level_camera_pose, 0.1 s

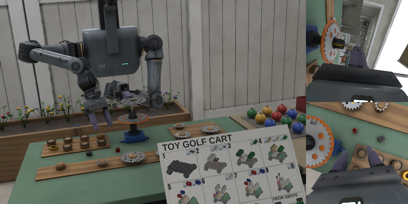R -253 490 1369, 30 88 -36, -76 -1 -65, 59. L -134 396 1460, 37 1 -93, 1 -100 -1, 1. Base. Camera 581, -2 28 96, 100 6 0
R437622592530588464424499435059 L467599615537501407501400499001 B500500500

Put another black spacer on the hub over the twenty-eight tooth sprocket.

R435629590532588464426499433059 L465603615538500407500400500000
